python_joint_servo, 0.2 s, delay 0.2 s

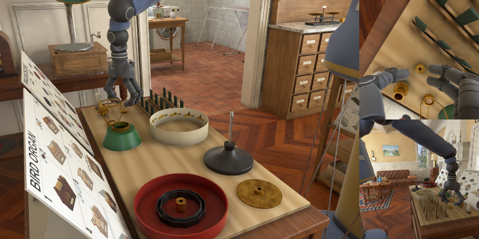R joints 101 37 -124 74 -65 15 -3, 914 -394 49, 1 0 -100, -66 75 0, 38, tips 0 -33 159, 15 28 160, -15 28 160. Torso joints 737. Camera 1069 731 493, -30 -86 -42, -94 33 0
arm.servo_j([1.761, 0.639, -2.170, 1.293, -1.132, 0.267, -0.054])
arm.gripper.move(0.038)
arm.move_thumb(0.000, -0.033, 0.159)
arm.move_index(0.015, 0.028, 0.160)
arm.move_middle(-0.015, 0.028, 0.160)
torso.move(0.737)

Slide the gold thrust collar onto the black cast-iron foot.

arm.servo_j([1.736, 0.631, -2.169, 1.276, -1.116, 0.260, -0.057])
arm.gripper.move(0.036)
arm.move_thumb(0.000, -0.030, 0.159)
